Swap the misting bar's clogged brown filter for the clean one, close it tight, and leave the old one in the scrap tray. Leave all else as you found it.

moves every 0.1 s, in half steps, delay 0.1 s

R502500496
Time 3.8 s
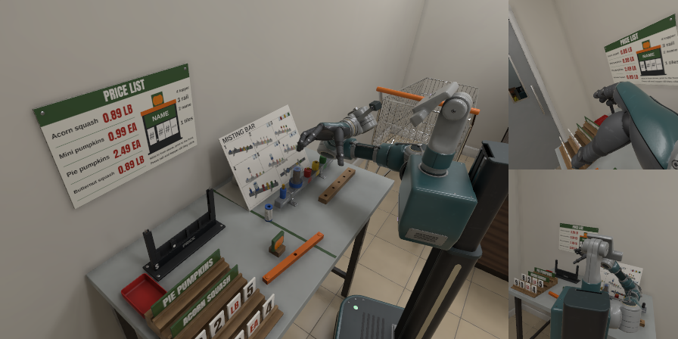C534 R548613441468539414410459515096t515488623i521606624m504606625r487607622l472604602e581664537

R502498496
R502492496e501494502
R500482497e503486503
R500474497e504478502
R500468497e504470502
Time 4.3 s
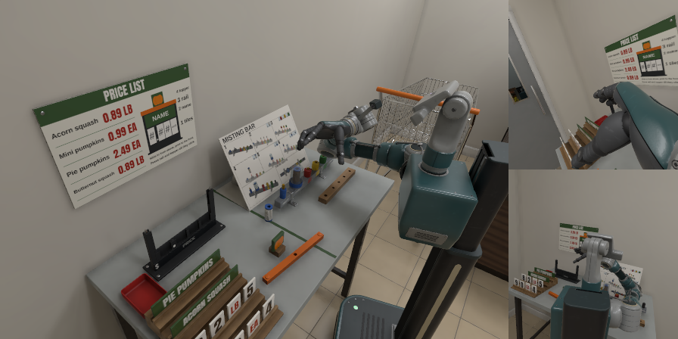C534 R548611441468539414410460515096t515488623i521606624m504606625r487607622l472604602e581662537

R503460497e503462503
R503454497e500456503
R502448496e497452500
R502450496e499454498
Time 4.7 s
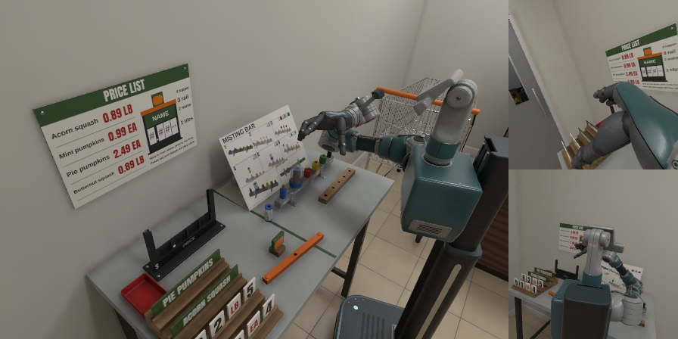C534 R548603441468539414410460515096t515488623i521606624m504606625r487607622l472604602e581654537

R502452496e501456502
R502456496e503460503
R500454497e501456502
R500456497e501460502
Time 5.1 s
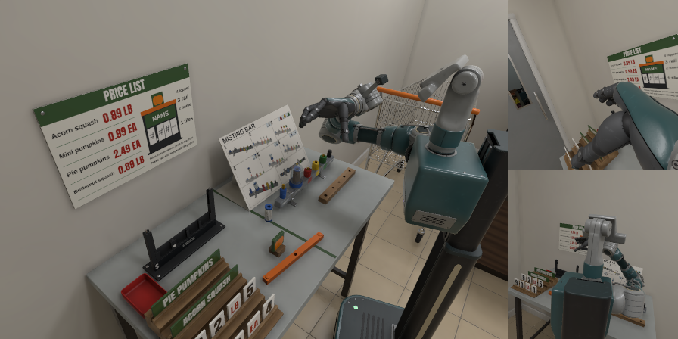C534 R548593441468539414410460515096t515488623i521606624m504606625r487607622l472604602e580644537

R502460496e501464502
R502462496e503466500
R502458496e503462503
R503454497e503456503
